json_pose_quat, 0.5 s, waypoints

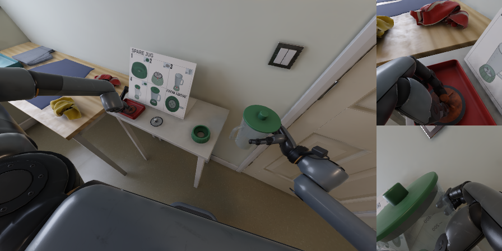R 469 -151 172, 17 95 -25, 99 -17 0, 89, tips 17 -13 121, 28 93 125, 6 91 125, -16 87 121. L 552 514 23, 46 -18 -87, -17 -98 11, 2, tips 17 -34 123, 25 -59 124, 6 -45 64, -14 -43 56. Base. Camera 122 20 577, 58 16 -80, 27 -96 0
{"right": {"position": [0.469, -0.151, 0.172], "rotation": [0.394, -0.607, -0.509, -0.467], "gripper": 0.089, "thumb": [0.017, -0.013, 0.121], "index": [0.028, 0.093, 0.125], "middle": [0.006, 0.091, 0.125], "ring": [-0.016, 0.087, 0.121]}, "left": {"position": [0.552, 0.514, 0.023], "rotation": [0.075, 0.965, -0.068, 0.244], "gripper": 0.002, "thumb": [0.017, -0.034, 0.123], "index": [0.025, -0.059, 0.124], "middle": [0.006, -0.045, 0.064], "ring": [-0.014, -0.043, 0.056]}, "base": [0.000, 0.000, 0.000]}

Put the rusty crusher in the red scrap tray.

{"right": {"position": [0.469, -0.151, 0.173], "rotation": [0.395, -0.606, -0.508, -0.467], "gripper": 0.074, "thumb": [0.016, 0.008, 0.124], "index": [0.026, 0.067, 0.124], "middle": [0.006, 0.074, 0.124], "ring": [-0.015, 0.083, 0.121]}, "left": {"rotation": [0.075, 0.964, -0.067, 0.244], "gripper": 0.017, "thumb": [0.017, -0.022, 0.123], "index": [0.026, -0.071, 0.124], "middle": [0.006, -0.044, 0.069], "ring": [-0.014, -0.043, 0.060]}}
